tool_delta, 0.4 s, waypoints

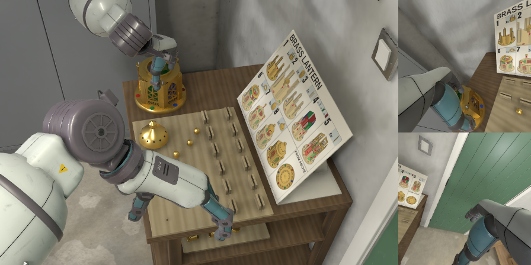R -22 680 405, 0 100 -1, 99 0 -13, 119, tips 21 -14 152, 30 130 154, 6 130 155. L -84 939 1045, 1 100 2, -41 3 -91, 48, tips 21 -11 154, 21 -104 155, 9 -54 93. Base. Camera 1109, 1 75 66, 100 -2 0

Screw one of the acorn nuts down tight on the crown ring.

R500500501500500500500t500500500m500500500 L554518514499499468478t500485500i501517500m500500500 B500500500
